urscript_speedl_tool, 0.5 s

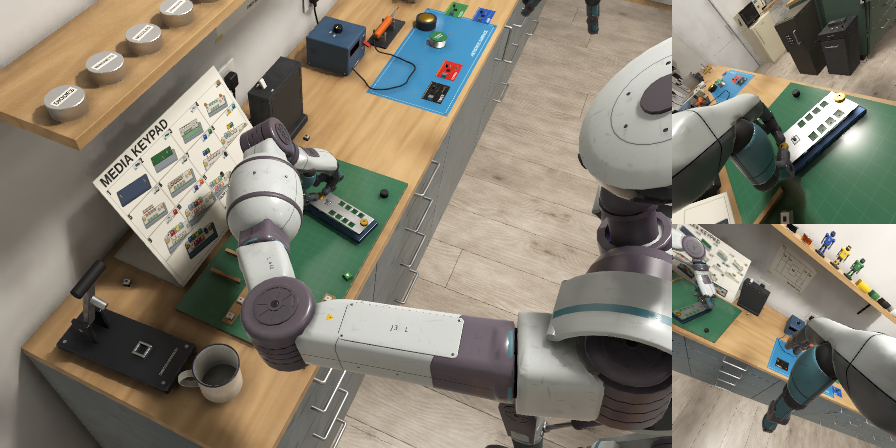R 485 692 1161, 0 100 0, -86 0 51, 119, tips 21 -14 152, 30 130 154, 6 130 155. L -32 1057 973, 0 100 1, -78 0 -62, 2, tips 26 -42 133, 27 -73 135, 9 -54 85. Camera 1097, 1 77 64, 100 -1 0

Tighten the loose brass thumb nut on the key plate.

speedl(in_tool([0.000, 0.000, 0.000, 0.00, 0.00, 0.00]), a=5) # right
rq_move(0) # right
set_thumb([0.000, 0.000, 0.000]) # right
set_index([0.000, 0.000, 0.000]) # right
set_middle([0.000, 0.000, 0.000]) # right
speedl(in_tool([0.003, -0.004, 0.000, 0.00, 0.00, 0.90]), a=5) # left
rq_move(255) # left
set_thumb([0.000, 0.000, 0.000]) # left
set_index([0.000, 0.000, 0.000]) # left
set_middle([0.000, -0.001, -0.008]) # left
